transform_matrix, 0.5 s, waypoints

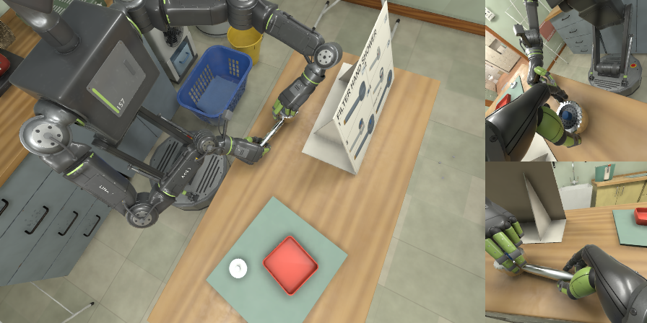R 504 64 16, 20 66 -72, 96 -29 0, 10, tips 16 30 124, 15 64 125, 6 45 63, -10 43 56, -22 42 51. L 544 202 49, 1 -1 -100, 59 81 -1, 79, tips 15 0 125, 23 -94 125, 6 -94 126, -10 -40 66, -21 -39 59. Base. Camera 630 -249 783, -21 27 -94, 92 38 -9
right matrix: 0.207 0.958 0.197 0.504 0.693 -0.286 0.662 0.064 0.691 0.000 -0.723 0.016; gripper: 0.010; thumb: 0.016 0.030 0.124; index: 0.015 0.064 0.125; middle: 0.006 0.045 0.063; ring: -0.010 0.043 0.056; little: -0.022 0.042 0.051
left matrix: -0.808 0.589 0.007 0.544 0.589 0.808 -0.013 0.202 -0.013 -0.007 -1.000 0.049; gripper: 0.079; thumb: 0.015 0.000 0.125; index: 0.023 -0.094 0.125; middle: 0.006 -0.094 0.126; ring: -0.010 -0.040 0.066; little: -0.021 -0.039 0.059
base: 0.000 0.000 0.000

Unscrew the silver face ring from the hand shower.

right matrix: 0.207 0.958 0.198 0.504 0.693 -0.286 0.661 0.064 0.690 0.000 -0.723 0.017; gripper: 0.000; thumb: 0.016 0.040 0.121; index: 0.017 0.055 0.123
left matrix: -0.808 0.589 0.001 0.544 0.589 0.808 -0.003 0.202 -0.003 -0.002 -1.000 0.050; gripper: 0.070; thumb: 0.015 -0.004 0.125; index: 0.023 -0.089 0.125; middle: 0.006 -0.089 0.126; ring: -0.010 -0.041 0.065
